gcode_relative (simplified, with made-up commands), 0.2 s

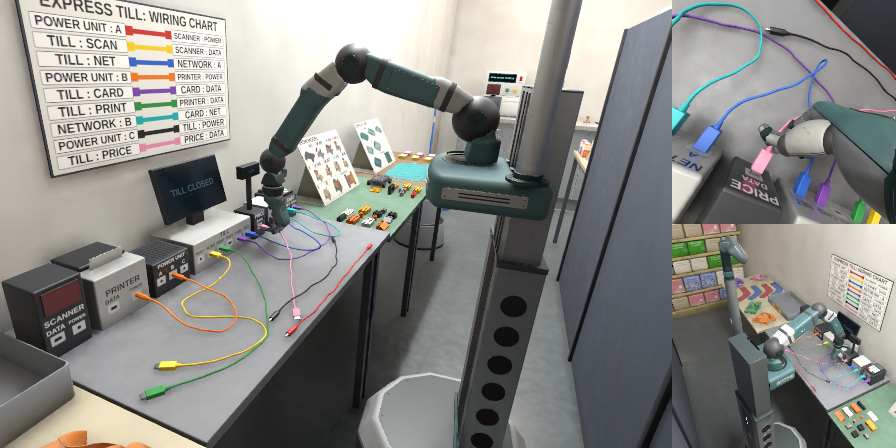R 633 -2 839, 57 -19 -80, -76 25 -60, 0, tips 54 53 113, 21 45 119, 5 37 70. Base. Camera 107 1126 1343, 24 -90 -36, -96 -28 5

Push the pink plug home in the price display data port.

G91 G1 X3.0 Y-1.4 Z0.4
